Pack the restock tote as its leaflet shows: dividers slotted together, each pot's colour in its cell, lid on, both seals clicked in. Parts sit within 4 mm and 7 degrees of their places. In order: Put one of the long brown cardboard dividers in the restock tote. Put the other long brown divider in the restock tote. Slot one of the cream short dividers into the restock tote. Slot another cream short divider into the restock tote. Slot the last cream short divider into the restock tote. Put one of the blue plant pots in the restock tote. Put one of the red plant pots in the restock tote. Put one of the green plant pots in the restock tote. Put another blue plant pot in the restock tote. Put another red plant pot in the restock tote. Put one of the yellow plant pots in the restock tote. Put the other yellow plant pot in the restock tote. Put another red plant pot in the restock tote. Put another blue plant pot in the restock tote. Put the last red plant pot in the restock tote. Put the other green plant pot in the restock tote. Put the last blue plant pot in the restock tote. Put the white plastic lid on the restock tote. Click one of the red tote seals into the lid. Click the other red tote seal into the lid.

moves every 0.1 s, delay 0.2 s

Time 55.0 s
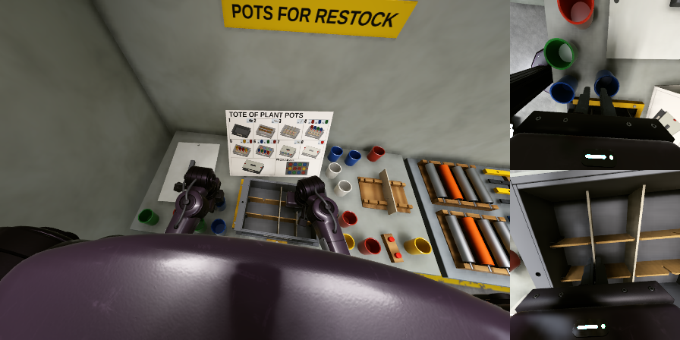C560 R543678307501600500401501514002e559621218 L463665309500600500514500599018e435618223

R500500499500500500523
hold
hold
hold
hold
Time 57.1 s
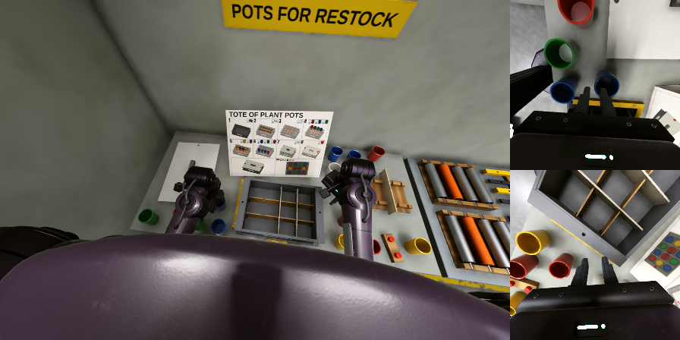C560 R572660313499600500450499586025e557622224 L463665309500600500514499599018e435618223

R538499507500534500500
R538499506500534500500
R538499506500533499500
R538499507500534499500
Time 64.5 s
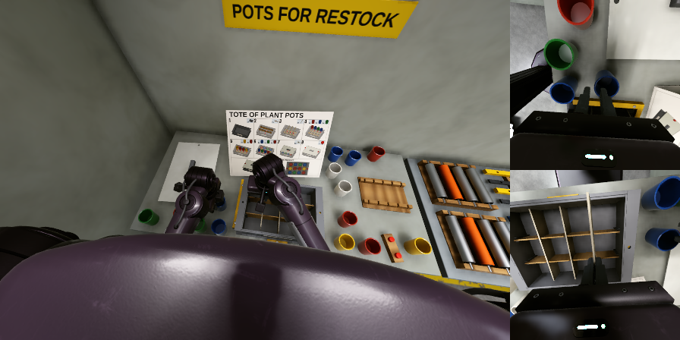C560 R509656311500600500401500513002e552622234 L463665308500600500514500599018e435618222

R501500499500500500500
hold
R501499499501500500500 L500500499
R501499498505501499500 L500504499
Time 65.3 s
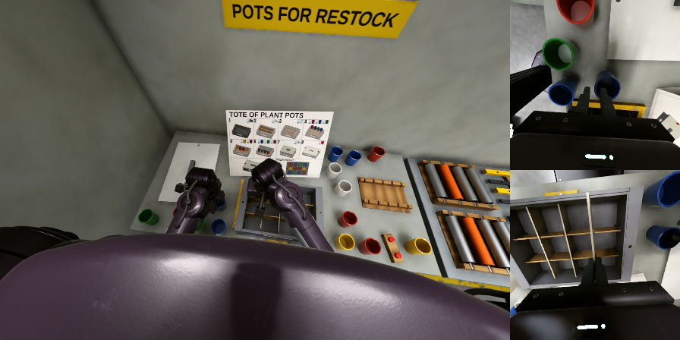C559 R509657311501600508401500514002e557622233 L463669309499600499513501599018e435618223

R500505496500500500500 L500508499
R500506498497500501500
R500509499494500501500
R500513500494500501500
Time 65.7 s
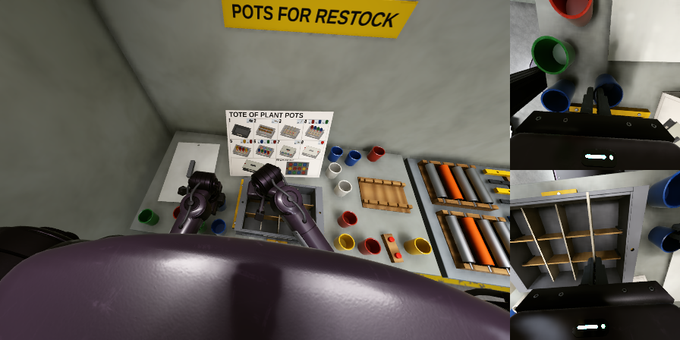C560 R509660310501600508401500514002e559622232 L463674309500600500514500599006e437618222

R500517501495500501500
R501520501 L500501499
R500521500
R501522499
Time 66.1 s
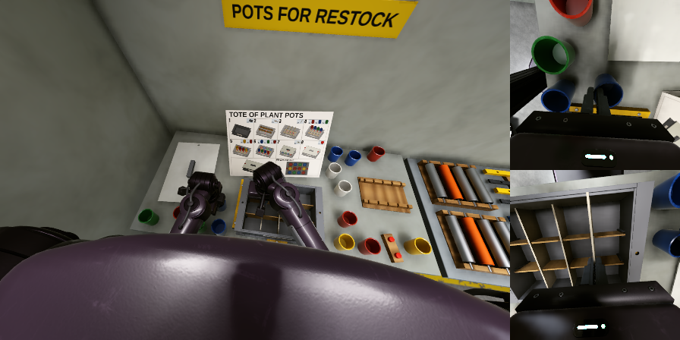C560 R509667311499600500401499514002e553622233 L463673309500600500514500599005e437618222

R501520499
R500515500
R500510500
R500505499
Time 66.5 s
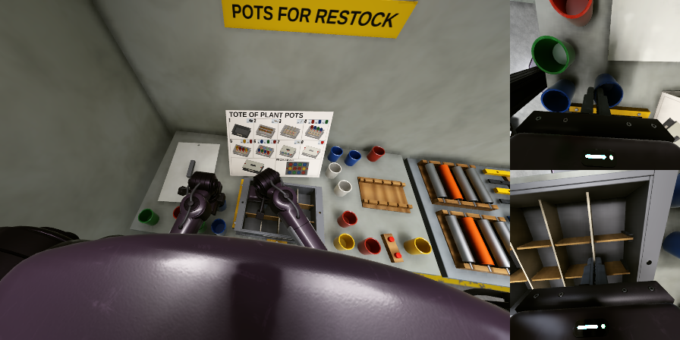C559 R509676311500600500401500514002e554622233 L463673309500600500514500599005e437618222

hold
hold
R500501499500500500523
hold
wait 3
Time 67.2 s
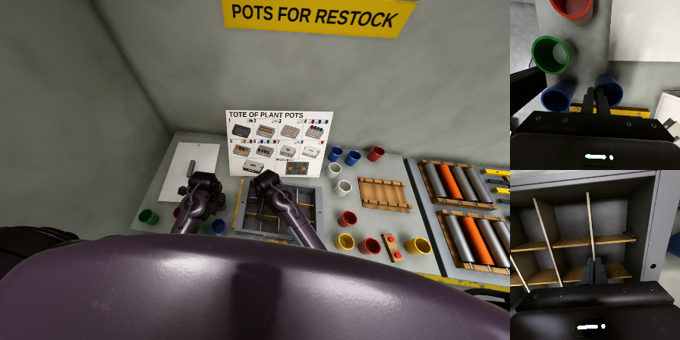C559 R509678311499600500401499514002e554622233 L463674309500600500513500599005e437618223

hold
hold
hold
R501495499 L500497499
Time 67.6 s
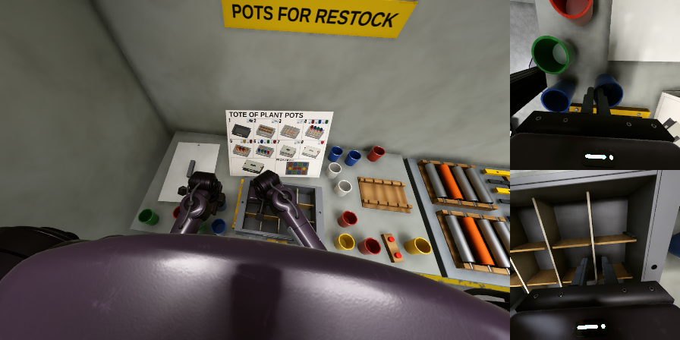C559 R509678311499600500401500514025e554622233 L463673309500600500514500599005e437618222

R502488499 L500490499
R508479498 L503477500
R519471495 L508463500
R532471491500505500500e508500485 L516457501
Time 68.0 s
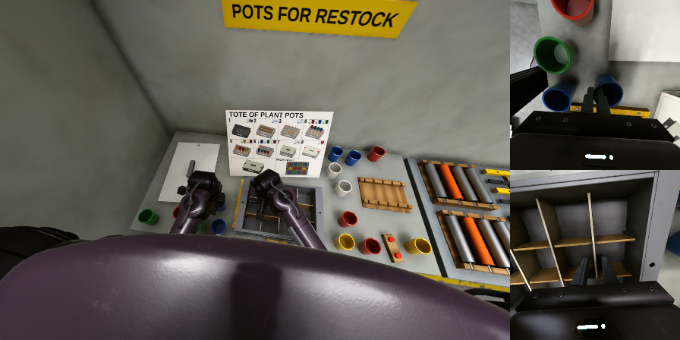C560 R510676311499600500401500514025e554622232 L463672309500600499513501599005e436618222

R542478489500514500500e512500481 L526459503
R548486489500520500500 L536468506
R550492489500522499500 L544478508
R550495488500521499500 L548488509
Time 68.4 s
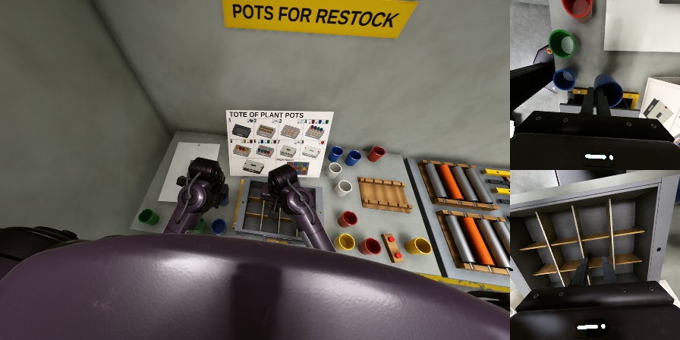C559 R522665308499600500403499524025e558622226 L470655310500600500513500599005e434620230

R549498488500520500500 L549496508
R549500488500518500493 L550501508501500499500
R549501488500517499500 L550503508
R549502488500517499500 L549504508
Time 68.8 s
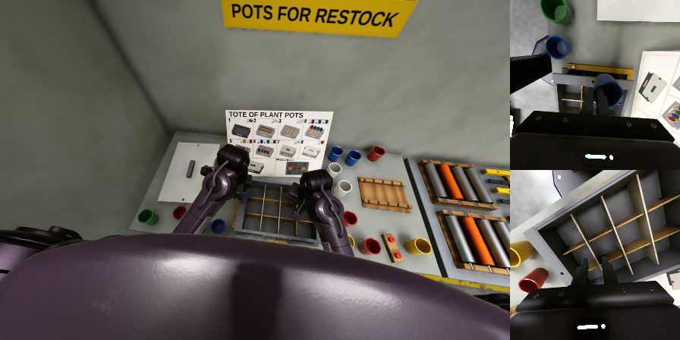C560 R544662303499600500415499553025e559621215 L489649314499600499513501599005e439622244

R549503489500517500500 L547504508
R548503489500517500500 L539503506
R548503488500517499500e494500502 L526502504
R547503488500517499500 L514501502
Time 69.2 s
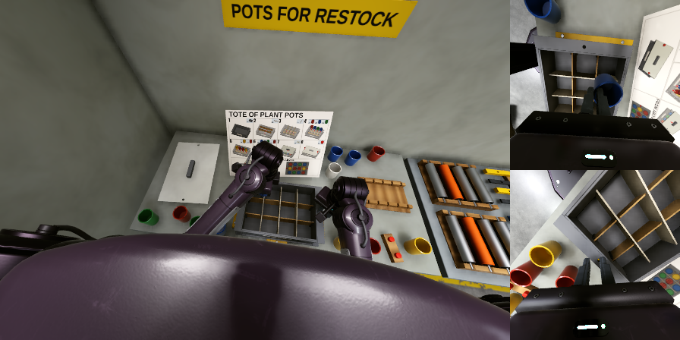C560 R565663299499600500432499574018e554619209 L511651318499600500513500599005e450622256

R545502489500517499500
R538502491500514499500
R526501494500509499500
R514500497500505499500
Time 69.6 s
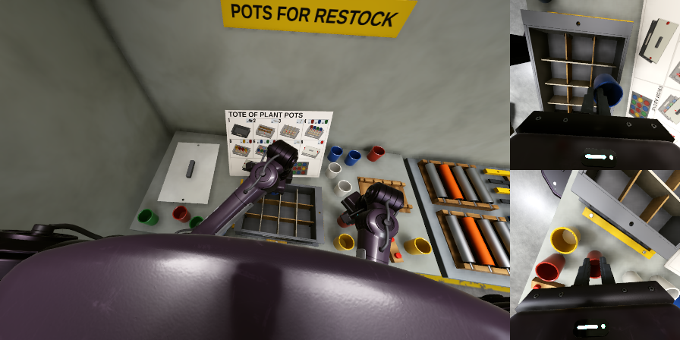C560 R586665293499600500454499589018e550620211 L519652319500600500513500599005e455620259

hold
R500499499
hold
hold
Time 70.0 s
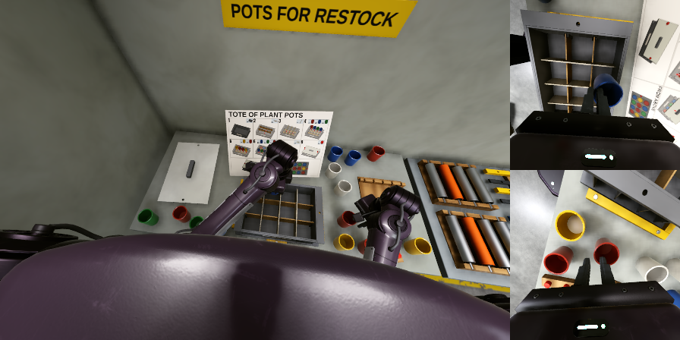C560 R594665292500600500462499593018e549620214 L518652319500600500513500599005e455620259

R498503500 L498505499502500500500
R498509499 L497514499503500500500
R498515499499500500500 L497525499
R498518499499500500482 L498533499
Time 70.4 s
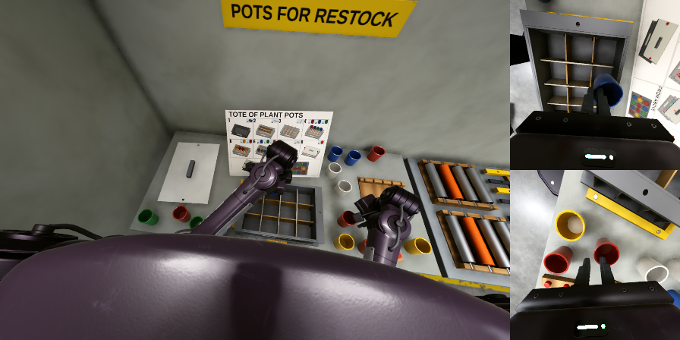C560 R594666292500600500462500593018e550620213 L518653319500600501513499599005e454621259

R499514500 L499535499
R499508499 L499532499500500500513
L499521499
L499509499
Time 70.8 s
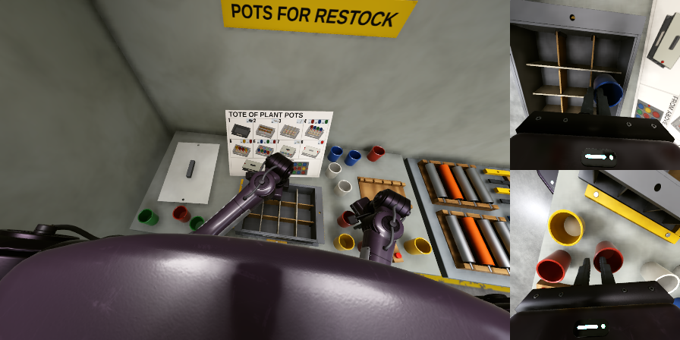C560 R594673292500600499462501593018e549620214 L518668319500600502513498599005e452621255

L499502499
R499500499
hold
hold
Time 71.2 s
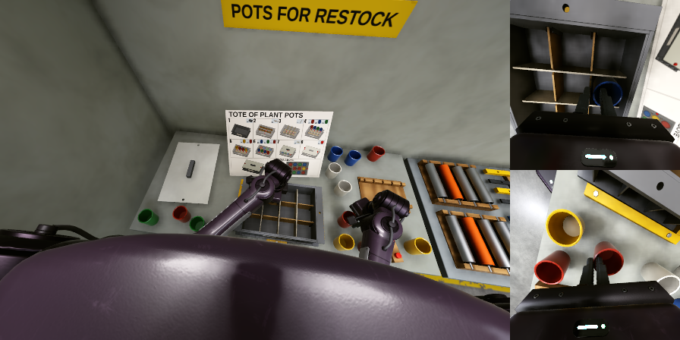C560 R594673292500600500462500593005e549620214 L518673319500600502513498599018e453621255

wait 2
R499493499 L498491500
R498483499 L495481499
R493470501 L483473496
R486460503e512500498 L468470492500498500500e479502491
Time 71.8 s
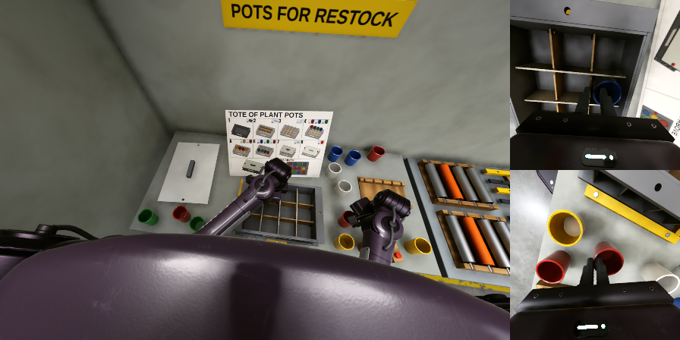C560 R594672292500600499462500593005e549620214 L517670319500600502513498599018e452621255

R474460506e516500498 L455477490500490500500e472502486
R464467510e516500500 L448487489499483500500e470501480
R457479513e515501502 L445495489499482500500e471499474
R453489516e513501506 L445499489499484500500e474497471
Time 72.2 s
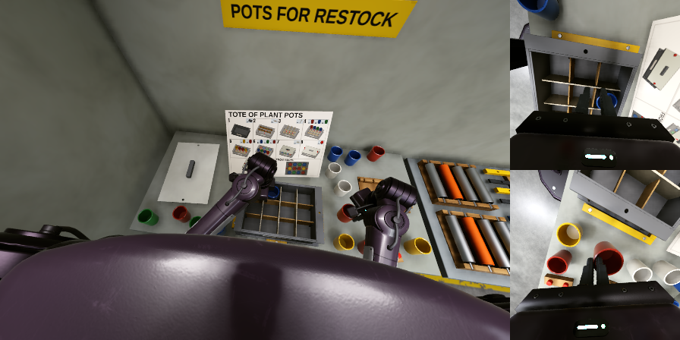C560 R586656294500600500462500593005e553620212 L502660316500600503503498600018e444622251

R451495516501500501500e512502509 L445500489499485500500e477496469
R451498516 L446500489499486500500
R451500516 L446501488499487500500
R451499516 L446501488500486500500
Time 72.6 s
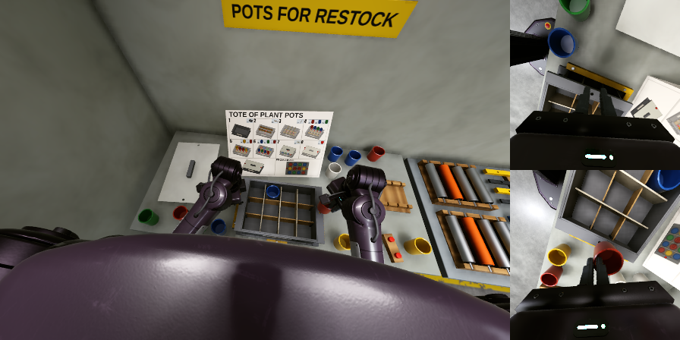C560 R566652301500600500462500593005e561620214 L479659311500600501479499598018e433621238

R451499515 L446502488500486500500
R451499516 L446503489500486501500
R451499516 L446505489500486501500
R451499516 L446506489500487500500
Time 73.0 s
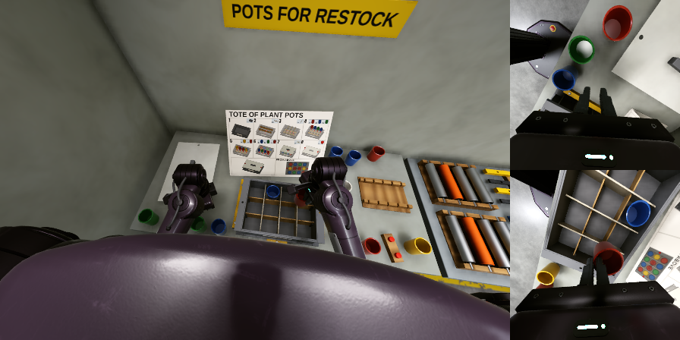C559 R544652308500600500462500593005e563622222 L455659307501600501459500591018e431617223

R452499516 L446507489499487500500
R452499516 L446506489499486501500e520501499
R453499515 L446506488500486501500e518503505
R456499514 L446507488500486501500
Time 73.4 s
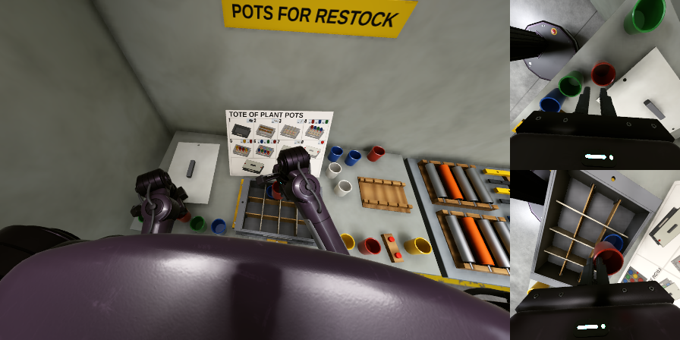C560 R520652316500600500462500593005e558622238 L428662302501600500439500580018e443616214

R467499510 L448507488500487500500
R480499506 L453506489500488500500
R492499502 L465504492500490500500
L478502495500494501500
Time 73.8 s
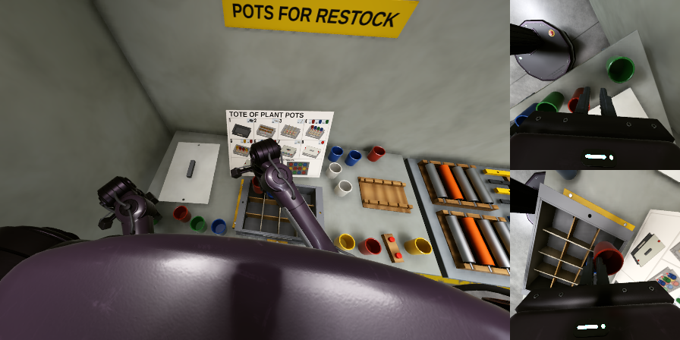C560 R507652321500600500462500593005e552621246 L408664297501600500426500568018e450618219

L490501497500497501500
hold
hold
L501500499
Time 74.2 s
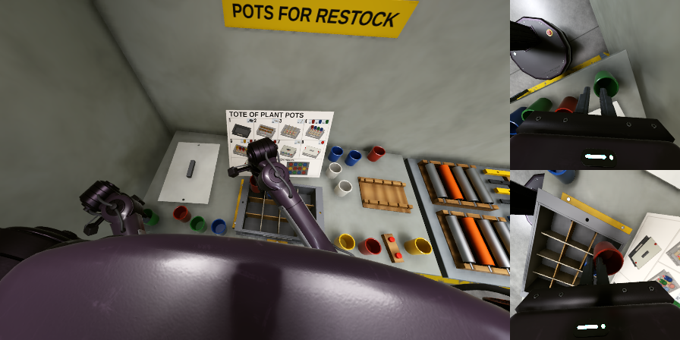C560 R505652321500600500462500593005e551620247 L399665296500600500421500561018e451619224

hold
hold
R502499498
L502499499
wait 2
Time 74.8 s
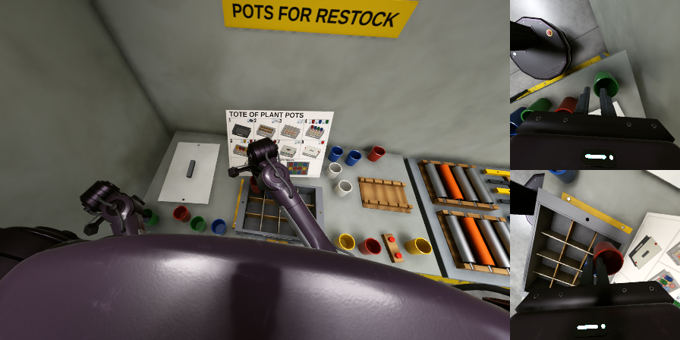C560 R505652321500600500462500593005e551620247 L399665296500600500421500561018e451619224

R501499499
hold
R501503499 L501502499
R501510500501500500500 L501506499
R501520500502500500500 L501511500
R501530500502500501500 L502517500
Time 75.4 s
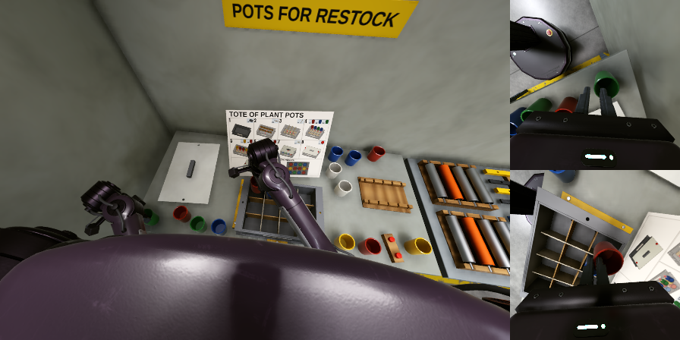C560 R505653321500600500462500593005e551620246 L400666296500600500421500562018e451619224

R501535500502500501500 L502516499499500500482
R501535499 L501511499
R501527499501500500513 L500505499
R500515499
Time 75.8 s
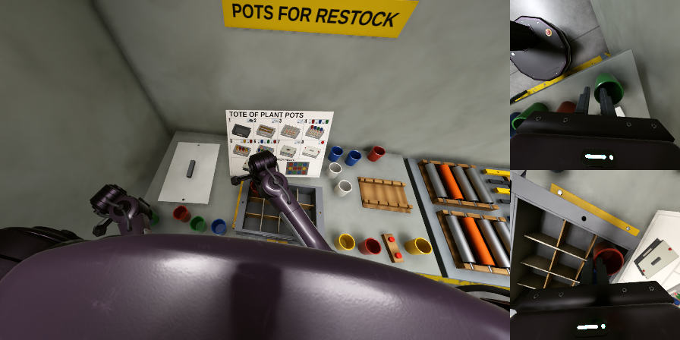C560 R505667322499600503462497593005e552621243 L400673296500600499421501562018e453619226

R500505499
hold
hold
R501500499
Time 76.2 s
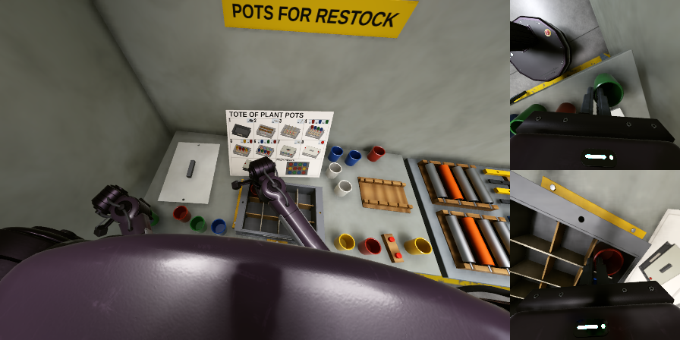C560 R505673322499600503462497593005e551621242 L399673296500600500421500562005e454620226

hold
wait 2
R501494499499500500500 L501495499
R501488499 L501488499
R501479499499500500500 L500476500501500500500
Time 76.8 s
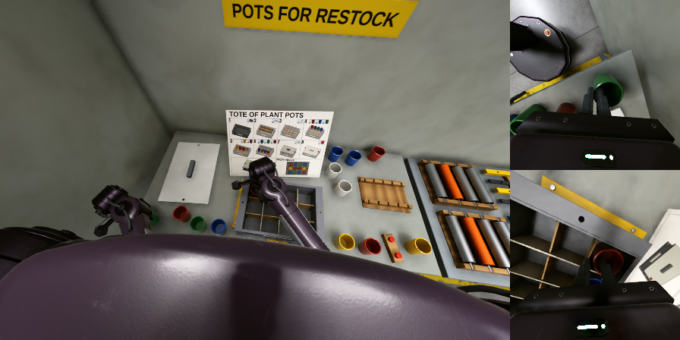C560 R505673322499600503462497592018e551621242 L399673296500600500421500562005e454620226

R501474498 L500466499
R501477498499500499500 L501462499e479498493
R501484498 L501464499
R500492499499500500500 L500474499
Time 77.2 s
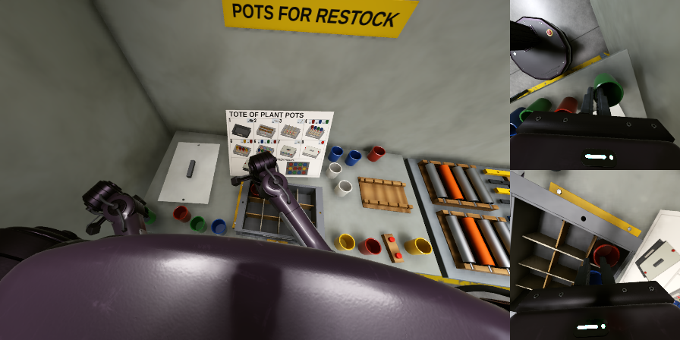C560 R506665322499600502462498593018e551621243 L400664296500600500421500561005e450619224

L501483499
L501492499
L501497499
hold
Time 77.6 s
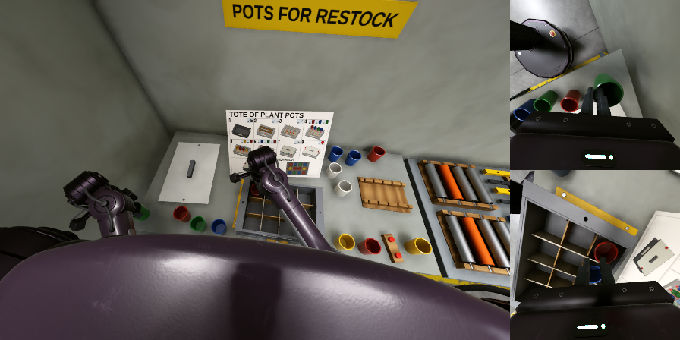C560 R506661322500600500462500593018e551621245 L400653296500600500421500561005e444619222

R501499499
B500499500
B502492500
B504480500
B507466500
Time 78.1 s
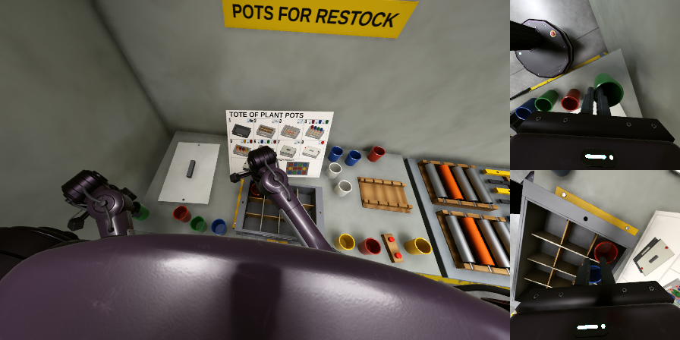C560 R506661322500600500462500593018e551621245 L400652296500600500421500562005e444619222

B509454499
B510445499
B511442499
B511444499
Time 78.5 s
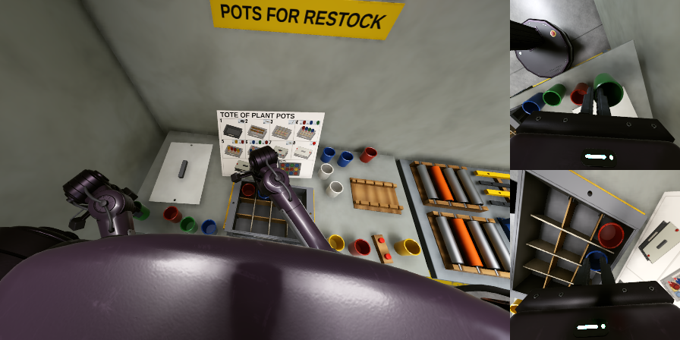C560 R507661322500600500462500593018e554621244 L402653296501600500421501562005e446619222

B510449499
B508457499
B506469500
B503483500
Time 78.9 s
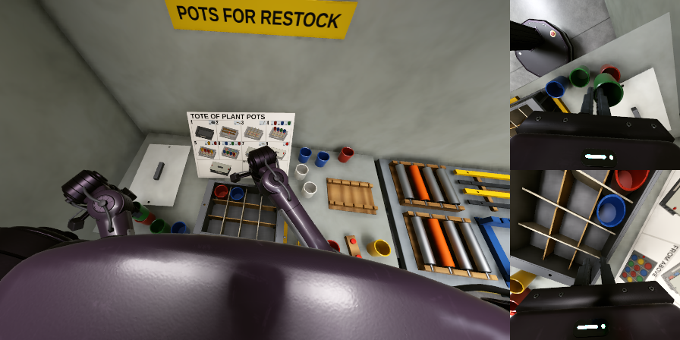C560 R505661322500600500462500593018e549621245 L399652296500600500421500561005e442619222

hold
hold
hold
hold
